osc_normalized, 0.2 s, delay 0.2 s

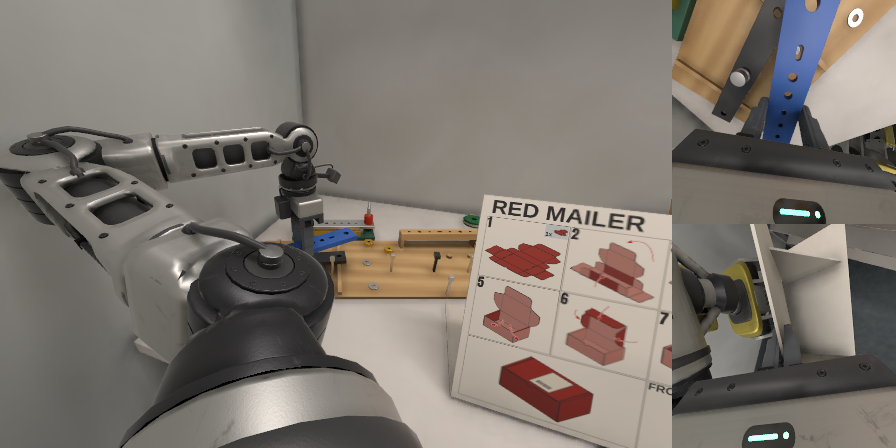R 242 -110 174, -46 35 -82, 87 0 -49, 3. L 124 527 113, 0 0 -100, 21 -98 0, 42. Base. Head 74 29. Camera 66 87 404, 25 84 -48, 96 -28 0

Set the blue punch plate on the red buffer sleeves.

[0.000, 0.000, 0.000, 0.000, 0.000, 0.000, 1.00, 0.036, 0.062, 0.027, -0.002, 0.001, 0.225, 0.41, 0.000, 0.000, 0.000, 0.000, 0.000]
